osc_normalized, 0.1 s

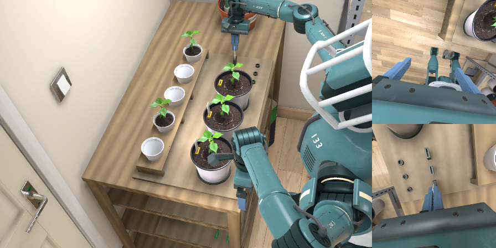R 484 -572 945, 0 22 -98, 100 0 0, 0. L 280 178 1125, 0 0 -100, -1 -100 0, 110. Base. Camera 174 730 2111, 26 -57 -78, -95 -29 -11

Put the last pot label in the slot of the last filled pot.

[0.002, 0.002, 0.087, 0.000, 0.000, 0.000, 1.00, 0.000, 0.000, 0.000, 0.000, 0.000, 0.000, -1.00, 0.000, 0.000, 0.000]
